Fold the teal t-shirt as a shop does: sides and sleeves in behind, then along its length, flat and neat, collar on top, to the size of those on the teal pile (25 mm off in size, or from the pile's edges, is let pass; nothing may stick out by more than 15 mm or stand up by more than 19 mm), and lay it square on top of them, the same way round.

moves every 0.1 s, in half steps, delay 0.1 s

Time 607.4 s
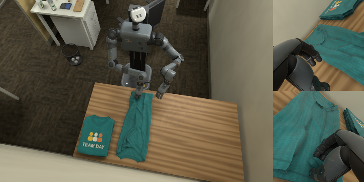C566 R505887409498600492469492405024t517525623i525565625m506565625r486564621e436852482 L550843396495599491553511584052t517487624i527420625m506419624r484419621e602842490

R500502500504500499500i499494500m500495500r501494499
R501502498503500499500t500504500i499494500m500495500r501494499
R499502497503500499500t500504500i499494500m500495500r501494500
Rt499504500i499494500m500494500
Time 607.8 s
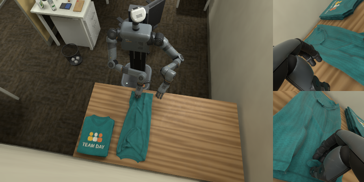C566 R505887409498600495469494405015t517528623i525559625m506560625r487557621e436851482 L550843396495599491553511584052t517487624i527420625m506419624r484419621e602842490

R500502500503500499500t499505500i499493499m500494499r500495500
Rt500505500i499493499m500494499r501494500
Rt500506500i499494499m500494500
R500502500t500507500m500495500
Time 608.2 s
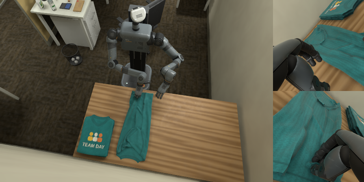C566 R505887408499600496469496405005t517532624i524552625m506554624r487551622e436851481 L550843396495599491553511584052t517487624i527420625m506419624r484419621e602842490

Rt500503500m500494500r500498499
Rt502517495i499491497m500495498
Rt503530488i499483492m500492495
Rt505539482i498478489m500489493
hold
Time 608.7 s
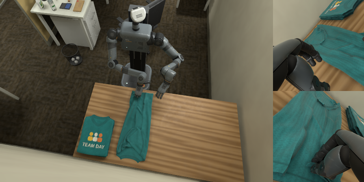C566 R505887408499600496469496405000t516534624i524549625m506551625r487548621e436851481 L550843396495599491553511584052t517487624i527420625m506419624r484419621e602842490

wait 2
R497498501500498500500
R499492504497496501500
R498488506497494501500
R497484508497492501500
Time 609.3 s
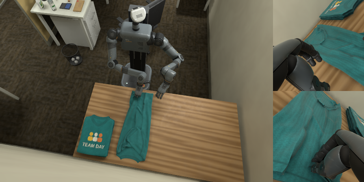C566 R504886409498600496471496404000t516534624i524549625m506552625r487549621e435851481 L550843396495599491553511584052t517487624i527420625m506419624r484419621e602842490

R496482511496492501500
R497482514496494501500
R497484514497494501500
R497484514497492501500
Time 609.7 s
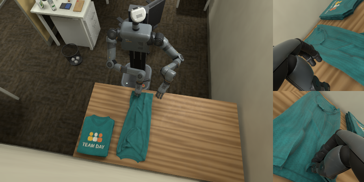C566 R504883411498600493476493403000t516535624i524549625m506552625r487548621e432851482 L550843396495599491553511584052t517487624i527420625m506419624r484419621e602842490

R496486518497494501500
R495488520498494499500
R497490520498494499500
R498492516
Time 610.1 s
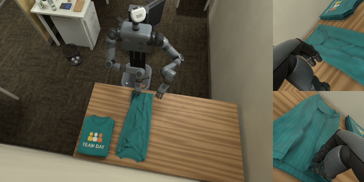C566 R503880414498600491481491402000t516535624i524549625m506552625r487549621e429852483 L550843396495599491553511584052t517487624i527420625m506419624r484419621e602842490

R499496510
R500498506
R499500502499500502500
hold
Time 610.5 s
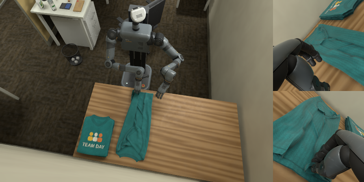C566 R503878417498600490482490402000t516535624i524549625m506552625r487549621e428853484 L550843396495599491553511584052t517487624i527420625m506419624r484419621e602842490

hold
hold
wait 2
R495498502
R489498502
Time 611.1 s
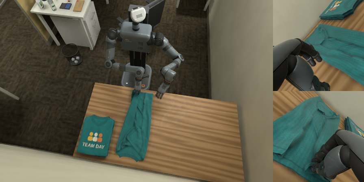C566 R503878417498599490483490402000t516535624i524549625m506552625r487549621e428852484 L550843396495599491553511584052t517487624i527420625m506419624r484419621e602842490

R480498502e478496503
R473496503499498497500
R469496504
R467496503
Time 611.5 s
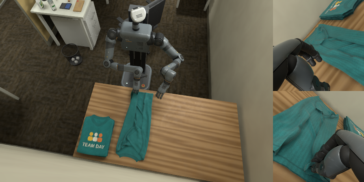C566 R498878417499599489483489402000t516535624i524549625m506552625r487549621e424852485 L550843396495599491553511584052t517487624i527420625m506419624r484419621e602841490

R473496503
R480498503
R489500502
R496504501
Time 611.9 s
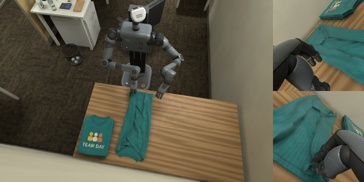C566 R493877418499599489483489402000t516535624i524549625m506552625r487549621e419853488 L550843396495599491553511584052t517487624i527420625m506419624r484419621e602842490

R508508501
R519514500
R526518499
R524522498
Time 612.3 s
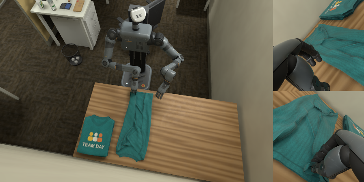C566 R495880418499599490483490402000t516535624i524549625m506552625r487549621e420853488 L550843396495599491553511584052t517487624i527420625m506419624r484419621e602842490

R522520499
R517520500503500499500
R515518501504500499500
R511514500504500499500
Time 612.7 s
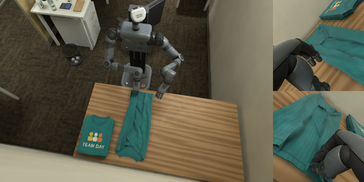C566 R499884418499600491483491402000t516535624i524549625m506552625r487549621e424854487 L550843396495599491553511584052t517487624i527420625m506419624r484419621e602842490

R506510500503500499500
R504506499
hold
hold
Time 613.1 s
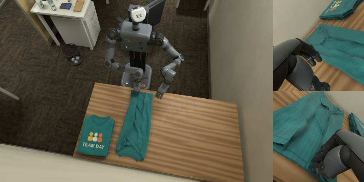C566 R501886418499600493483493402000t516535624i524549625m506552625r487549621e426854487 L550843396495599491553511584052t517487624i527420625m506419624r484419621e602842490

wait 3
Rt505536483i498480490
R499502502502500501500t504526489i499489495m500496496r500505500
Rt501505497i501507500m500509499r499510500
Rt501490499i502519500m500513499r498520500
Rt501486500i502519500m500517500
Rt500485501i502517500r499511500
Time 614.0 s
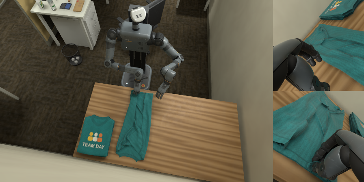C566 R501886418499600493483493402006t517536623i524557625m506559624r486559621e426854487 L550843396495599491553511584052t517487624i527420625m506419624r484419621e602842490

R499500502t500494501i501507500
Ri500501500m500501500r500502500
hold
hold
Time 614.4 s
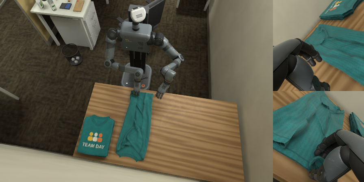C566 R501886418499600493483493402032t517522624i526571625m506571624r485570621e426854487 L550843396495599491553511584052t517487624i527420625m506419624r484419621e602842490

hold
R499500502502502501500
R499500502504502499500
R501498504507500498500e500496494
R502496507509500499500
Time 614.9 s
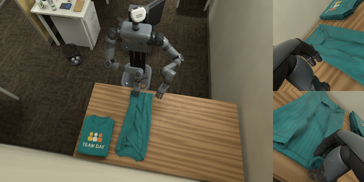C566 R501886418499600496482496402032t517523624i526571625m506571624r485571621e426854487 L550843396495599491553511584052t517487624i527420625m506419624r484419621e602842490

R502496511511500500500
R505496515511500498500
R504496518510500497500
R503496522507500498500
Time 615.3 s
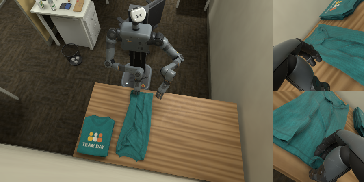C566 R502885421500600503482503402032t517523624i526571625m506571624r485571621e427854486 L550843396495599491553511584052t517487624i527420625m506419624r484419621e602842490

R505498527507500498500
R506498530506500500500
R505498529504500499500
R504496525m500500501
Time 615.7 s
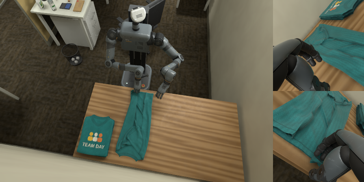C566 R502885427501600508482508402032t517523624i526571625m506571624r485571621e428856488 L550843396495599491553511584052t517487624i527420625m506419624r484419621e602842490

R502490518
R500480511499500502500
R499476508497500501500
R498474506496500501500m500500499
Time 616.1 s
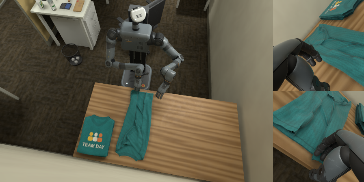C566 R503882431501600508482508402032t517523624i526571625m506571625r485571621e428856489 L550843396495599491553511584052t517487624i527420625m506419624r484419621e602842490

R497480503
R498488499497500501500
R500494500
hold
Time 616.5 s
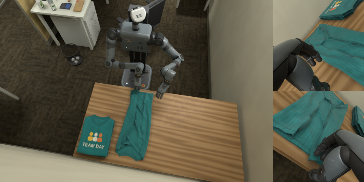C566 R502878431501600505482505402032t517523624i526571625m506571624r485571621e427856489 L550843396495599491553511584052t517487624i527420625m506419624r484419621e602842490

hold
hold
R494494498500496500500t500495499i500505500m500505500r500505500
R487486495497492501500t500492499i501508500m500508500r499508500e479490495
R474472491494484500500
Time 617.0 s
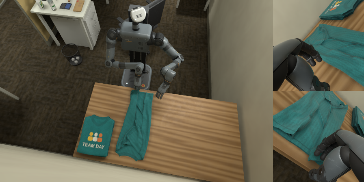C566 R502878431500600505483505402034t517522624i526572625m506572624r485572621e427856489 L550843396495599491553511584052t517487624i527420625m506419624r484419621e602842490

R462460489492478499500
R453450483490476499500
R448446479489476500500
R445446474491478501500
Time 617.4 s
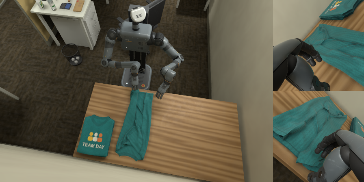C566 R495870428500600499498499400047t517515623i526578625m506579624r485579621e417853489 L550843396495599491553511584052t517487624i527420625m506419624r484419621e602842490

R444448472494482500500
R445448470494484498500
R446448468494486498500e454472503
R445450464496488499500
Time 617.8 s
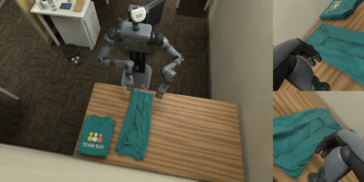C566 R483858422501600493513493401048t517515623i526579625m506579624r485579621e406848490 L550843396495599491553511584052t517487624i527420625m506419624r484419621e602842490

R446454462496490499500
R449460463496494499500
R456466468498496499500
R470476477
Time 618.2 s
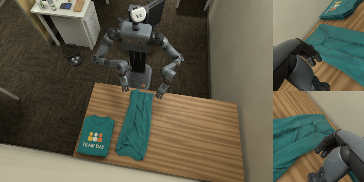C566 R471848414502600490520490403048t517515623i526579625m506579624r485579621e398842490 L550843396495599491553511584052t517487624i527420625m506419624r484419621e602842490

R482484485
hold
R498498499
hold
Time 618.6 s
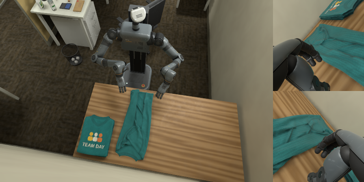C566 R467844410502600490521490403048t517515623i526579625m506579624r485579621e397840489 L550843396495599491553511584052t517487624i527420625m506419624r484419621e602842490

hold
R504502501500496500500t500501500m500499500r500496500
R510504501502492501500t500509500i500495500m500498500 L501500503
R520504505504486501500t500502500i500498500r500498500 L502502505500502500500
R529506508506480502500t500505500i500497500m500498500r500499500 L502502507
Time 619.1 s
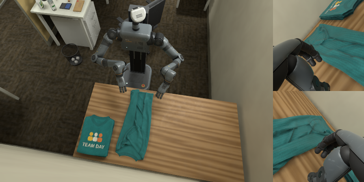C566 R468845411502600491524491403044t517517623i526577625m506578624r485576621e397840489 L550843396495599491553511584052t517487624i527420625m506419624r484419621e602842490

R538510511508474503500t501515497i499491498m500495499 L502502507500504500500
R544512513509470503500t500501500i500498500m500499500 L503504510
R547516512511468504500t500495501i500502501m500499501 L505504510502504501500
R547516512509468505500i500504501m500501501 L505504510502504501500
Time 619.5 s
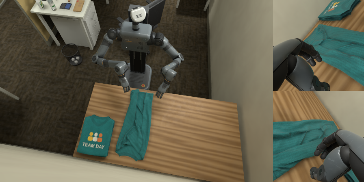C566 R475847413501600497541497409029t517527622i526570624m506574624r485575621e399839486 L551844398495599491555511583052t517487624i527420625m506419624r484419621e603842491

R544516513509468505500i500502500 L503504510501504498500
R542518513509470505500 L502504511501504498500
R538518511507472505500 L502504511500504500500
R538520511507472505500 L504504512500504500500
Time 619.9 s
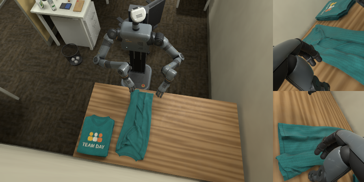C566 R485851416496600504562505421040t517519624i526575625m506575625r485575621e404837481 L552845400495600492557509581052t517487624i527420625m506419624r484419621e603842493

R536520511507474505500 L505504510500504500500
R535520510504476506500 L503502510502504501500
R531522509504478506500 L503504510502504501500
R529522508505480504500 L502504511501504498500
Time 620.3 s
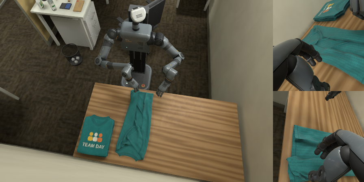C566 R493855418491599507576511435040t517519624i526575625m506575625r485575621e408836477 L552845402494600493560509580052t517487624i527420625m506419624r484419621e604843495

R526524509503482503500 L502504511501504498500
R525524509502482505500 L505502510500504500500
R523524506502484505500 L505502510500504500500
R521524505503486503500 L502504511500504500500
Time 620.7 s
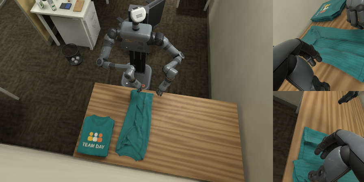C566 R498861420486599508584516448040t517519624i526575625m506575625r485575621e413835475 L553846404495600493562509578052t517487624i527420625m506419624r484419621e604843498

R517526506501488503500 L502504511500504500500
R513524505501490503500 L503504510502504501500
R509526503501492503500 L503504510503504499500
R508526503 L505504510501504498500
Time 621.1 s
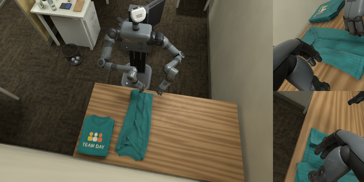C566 R502866421483598509588519456040t517519624i526575625m506575625r485575621e416836473 L554847407494600494565508576052t517487624i527420625m506419624r484419621e605843500

R506528502500498500500 L504502512500504500500
R503528503500498500500 L502502511500504500500
R499528502 L502504511500504500500
R500530500 L503504510500504500500
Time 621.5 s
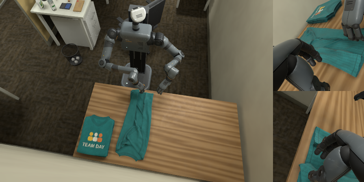C566 R504872422482598508589520458040t517519624i526575625m506575625r485575621e417837474 L555848409495600494567508574052t517487624i527420625m506419624r484419621e605843502

R500532500 L503504510500504500500
R500530500 L503504510503504499500
R498526499 L503504510503504499500
R497522501 L504502508
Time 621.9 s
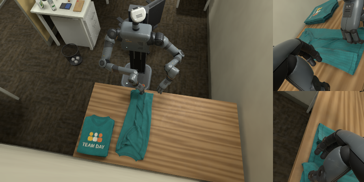C566 R504879422482598508589520459040t517519624i526575625m506575625r485575621e417840476 L555849411495600495569507572052t517487624i527420625m506419624r484419621e605844504

R499516502 L502502505500502500500
R500510500
L499500502
hold
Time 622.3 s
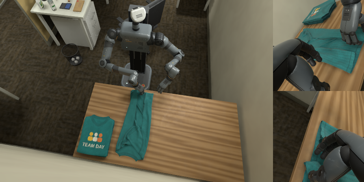C566 R503883422482598508589520459040t517519624i526575625m506575625r485575621e417841477 L556849412495600495570507571052t517487624i527420625m506419624r484419621e606844504

hold
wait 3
R499498502
hold
hold
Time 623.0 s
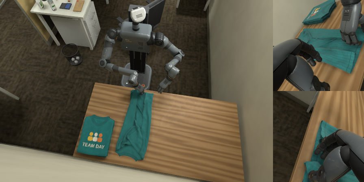C566 R503882422482598508589520459040t517519624i526575625m506575625r485575621e417841477 L556850413495600495570507571052t517487624i527420625m506419624r484419621e606844505

hold
R498500493500498500500
R496500486
R497500480500496500500
R494500475501494498500
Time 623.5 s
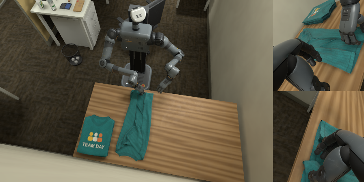C566 R503882421482598508589520459040t517519624i526575625m506575625r485575621e417840476 L556849413495600495570507571052t517487624i527420625m506419624r484419621e606844505

R493500472499494497500
R492500474499494497500
R493500476499492497500
R496502482499492497500
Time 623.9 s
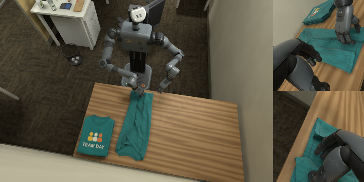C566 R502883415482598507591519463040t517519624i526575625m506575625r485575621e419839474 L556850413495600495570507571052t517487624i527420625m506419624r484419621e606844505

R495508485498494495500
R495512490498494495500
R496512494499494496500
R499508497499496497500
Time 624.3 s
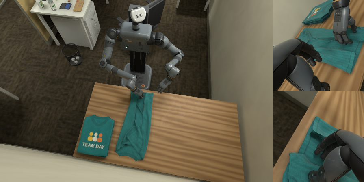C566 R501884411485599505593516468040t517519624i526575625m506575625r485575621e419838474 L556850413495600495570507571052t517487624i527420625m506419624r484419621e606844505

hold
hold
hold
R497502501
R498504499
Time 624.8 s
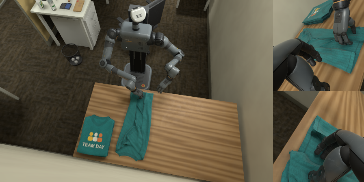C566 R501885411486599504594515470040t517519624i526575625m506575625r485575621e419839474 L556850413495600495570507571052t517487624i527420625m506419624r484419621e606844505

R500506500501500498500
R500506500
R499508502
R499508502
